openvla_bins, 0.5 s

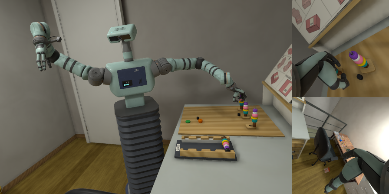R -472 -142 860, 13 95 28, 19 26 -95, 81, tips 13 -10 103, 18 89 104, 3 90 105. L 630 35 1217, 13 95 29, -98 17 -13, 15, tips 14 -20 90, 14 -58 92, 5 -37 62. Base. Camera 565, -13 -95 -29

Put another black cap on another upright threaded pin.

128 128 128 128 128 128 255 128 128 128 128 128 128 128 128 128 130 175 135 128 126 128 46 128 128 128 128 128 128 128 128 128 128 128 128
